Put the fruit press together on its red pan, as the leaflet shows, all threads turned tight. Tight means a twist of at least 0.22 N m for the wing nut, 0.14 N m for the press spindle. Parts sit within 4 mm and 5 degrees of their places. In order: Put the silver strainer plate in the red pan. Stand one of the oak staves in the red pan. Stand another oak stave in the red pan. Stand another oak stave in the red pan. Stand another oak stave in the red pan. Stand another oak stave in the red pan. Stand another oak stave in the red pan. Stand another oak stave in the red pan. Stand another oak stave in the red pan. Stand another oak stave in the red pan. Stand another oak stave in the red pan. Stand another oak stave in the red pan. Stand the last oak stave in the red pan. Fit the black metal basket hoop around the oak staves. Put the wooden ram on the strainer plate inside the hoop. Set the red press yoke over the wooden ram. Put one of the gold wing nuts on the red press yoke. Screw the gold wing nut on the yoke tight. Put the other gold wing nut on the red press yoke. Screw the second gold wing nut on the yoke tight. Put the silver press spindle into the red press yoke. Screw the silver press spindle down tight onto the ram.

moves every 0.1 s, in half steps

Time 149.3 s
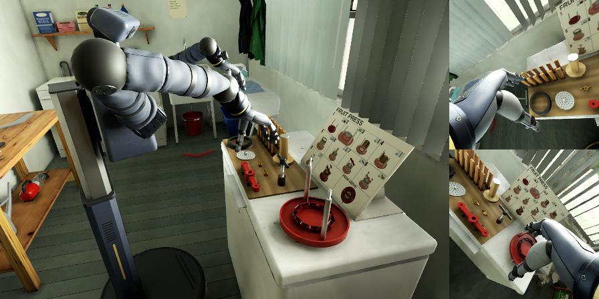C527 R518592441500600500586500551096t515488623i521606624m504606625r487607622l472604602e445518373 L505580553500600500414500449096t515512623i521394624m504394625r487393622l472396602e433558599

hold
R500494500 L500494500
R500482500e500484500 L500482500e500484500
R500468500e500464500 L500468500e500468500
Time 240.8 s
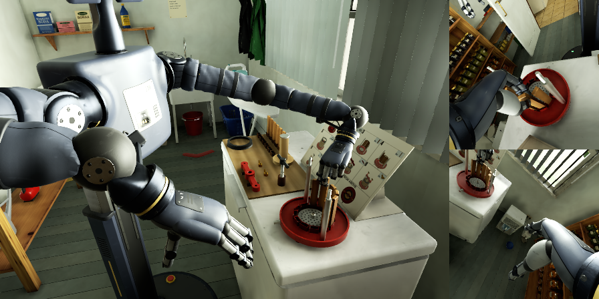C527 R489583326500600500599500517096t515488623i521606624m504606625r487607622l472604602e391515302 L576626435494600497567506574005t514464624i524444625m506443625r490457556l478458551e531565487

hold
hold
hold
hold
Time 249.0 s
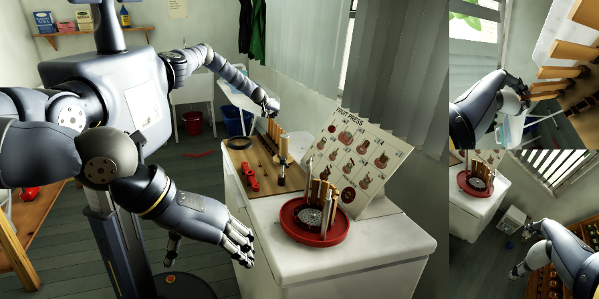C527 R490583326500600500599500517096t515488623i521606624m504606625r487607622l472604602e391515302 L553630601488579560402500481005t515463624i524443625m506443625r490460560l479460554e471542563

L464428470500514500500e410482516
L452426453500522500500r500499498l500499498
L452432438499528498500
L465446421500530500500r499499498l500499498
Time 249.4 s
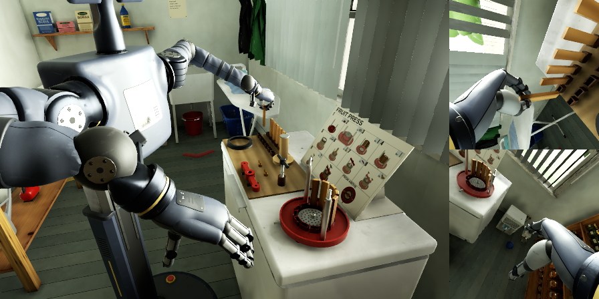C527 R489582326500600500599500517096t515488623i521606624m504606625r487607622l472604602e391515302 L544614591498579562400501496005t515463624i524443625m506443625r491459557l478459552e451537565

L479460408500532500500
L492472401498532501500
L499480399498532501500r500498499e482490498
L501484396500530500500e489500499
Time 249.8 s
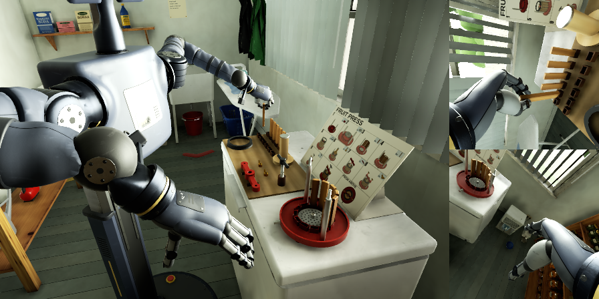C527 R490582326500600500599500517096t515488623i521606624m504606625r487607622l472604602e391515302 L542607569513579560402501521005t515463624i524443625m506443625r490458556l478458551e442532564

L503486398500530500500e500502500
L508488398498530501500
L509490396498530501500
L509490396500530500500
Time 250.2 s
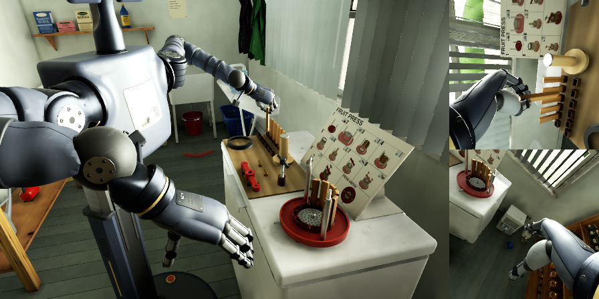C527 R489582326500600500599500517096t515488623i521606624m504606625r487607622l472604602e391515302 L543604549525579556408501540005t515463624i524443625m506443625r490457555l478458551e445533564

L508490398500530500500
L508490400498530501500
L508492400498530501500
L508494398500530500500
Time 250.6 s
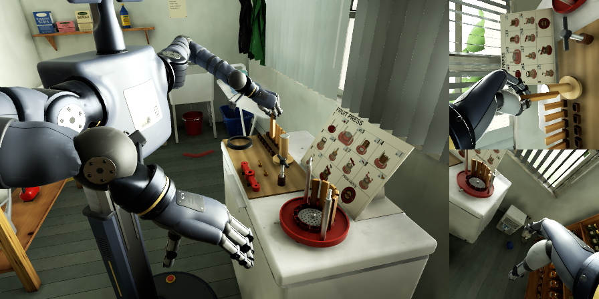C527 R489583326500600500599500517096t515488623i521606624m504606625r487607622l472604602e391515302 L546602523539579547422501562005t515463624i524443625m506443625r490457555l478458551e453533565

L509494397500528500500e555522500
L509494397500528500500
L509496397498530501500
L510498399498530501500
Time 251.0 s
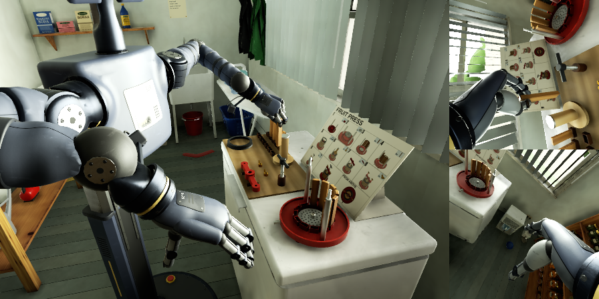C527 R490583326500600500599500517096t515488623i521606624m504606625r487607622l472604602e391515302 L549601500548579538438501578005t515463624i524443625m506443625r490457555l478458551e467538563

L510500399499528498500
L509500397499528498500
L509502397498530501500
L510502399500530500500
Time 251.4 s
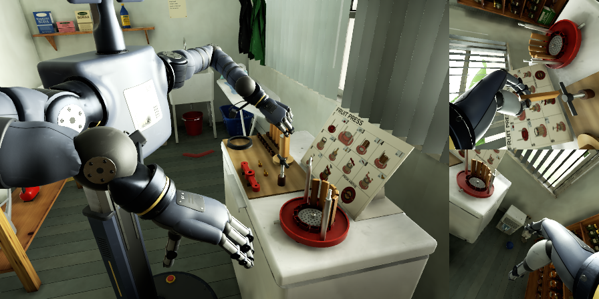C527 R490583326500600500599500517096t515488623i521606624m504606625r487607622l472604602e391515302 L551601476556579526457501590005t515463624i524443625m506443625r490457555l478458551e485543558

L510502399500528500500
L510502399500528500500
L510504399499528498500t500486495e575514447
L510508399497530499500e569512443
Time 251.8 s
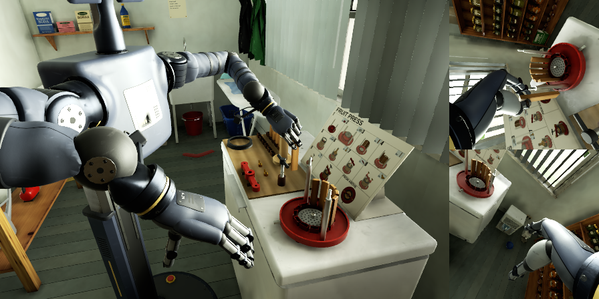C527 R490583326500600500599500517096t515488623i521606624m504606625r487607622l472604602e391515302 L554602453560579513477501597005t515463624i524443625m506443625r490457555l478458551e503549547

L513510401498530501500
L513516401500530500500
L513522403500530500500
L515534408498530501500
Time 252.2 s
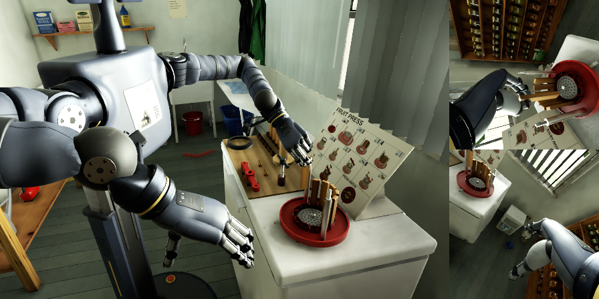C527 R490583326500600500599500517096t515488623i521606624m504606625r487607622l472604602e391515302 L557606430561579499500501600005t514463624i523443625m506443625r490457555l478458551e517552532

L517546414497530499500
L516554423499528498500
L514556436500524500500
L510552461498516501500e518508460
